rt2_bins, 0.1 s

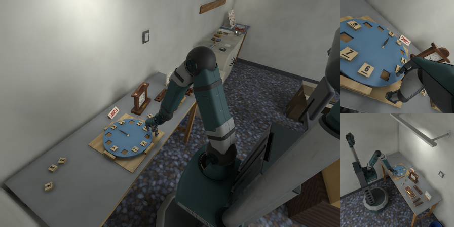R 459 -93 72, -11 -2 -99, 98 -19 -11, 34, tips 15 13 124, 15 82 125, 7 43 75. Base. Camera 70 435 847, 34 -65 -68, -84 -54 9

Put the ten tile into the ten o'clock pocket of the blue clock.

0 134 108 128 129 125 115 165 128 128 128 128 128 128 128 128 128 128 128 128
